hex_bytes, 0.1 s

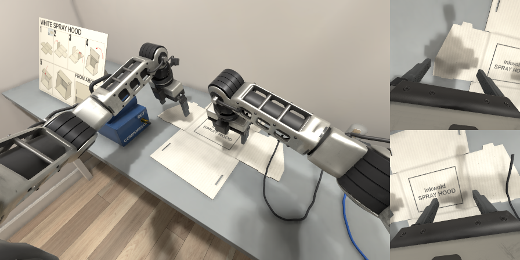R 110 400 391, 21 94 27, 80 0 -60, 81. L -77 401 532, 17 97 19, 78 -1 -62, 110. Base. Head 18 45. Camera 451, 0 70 71, 100 0 0

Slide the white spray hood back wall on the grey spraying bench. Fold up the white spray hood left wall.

7EC7EA8218008008004387EE7F480F7F27AE80A000800800800800800
